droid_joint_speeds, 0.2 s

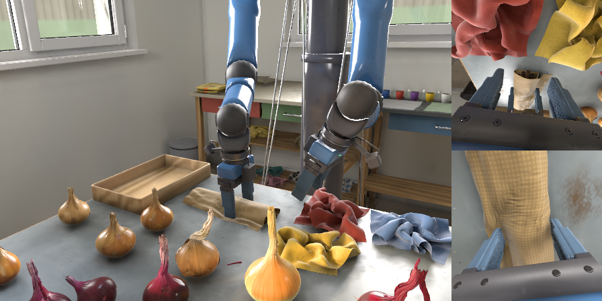R joints -31 35 51 2 -90 -62, 539 68 17, -7 0 -100, -100 -5 7, 73. L joints 15 16 93 27 -112 -96, 519 241 98, 3 -42 -91, 100 0 4, 70. Torso joints 656. Base. Camera 1262 589 452, -75 -58 -31, -60 80 -3

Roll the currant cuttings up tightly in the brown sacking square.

[0.01, 0.02, -0.02, -0.01, 0.03, 0.00, 0.18, 0.00, 0.00, 0.00, 0.00, 0.00, 0.00, 0.25, 0.000, 0.000, 0.000, 0.00]
